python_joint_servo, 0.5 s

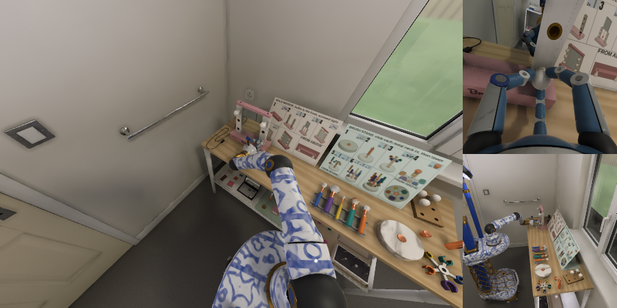R joints -22 83 31 68 40 -79 63, 723 280 91, 95 -27 -14, -30 -92 -27, 27, tips 0 -17 146, 18 9 146, -23 15 146. Torso joints 563. Base. Head 22 50. Camera 12 180 803, 60 24 -77, 38 -93 0
arm.servo_j([-0.378, 1.457, 0.541, 1.180, 0.696, -1.386, 1.103])
arm.gripper.move(0.027)
arm.move_thumb(0.000, -0.017, 0.146)
arm.move_index(0.018, 0.009, 0.146)
arm.move_middle(-0.023, 0.015, 0.146)
torso.move(0.563)
base.move(0.000, 0.000, 0.000)
head.move(0.385, 0.871)

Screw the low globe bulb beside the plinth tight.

arm.servo_j([-0.321, 1.492, 0.650, 1.189, 0.608, -1.429, 1.580])
arm.gripper.move(0.012)
arm.move_thumb(0.000, -0.005, 0.140)
arm.move_index(-0.001, 0.005, 0.138)
arm.move_middle(-0.011, 0.003, 0.140)
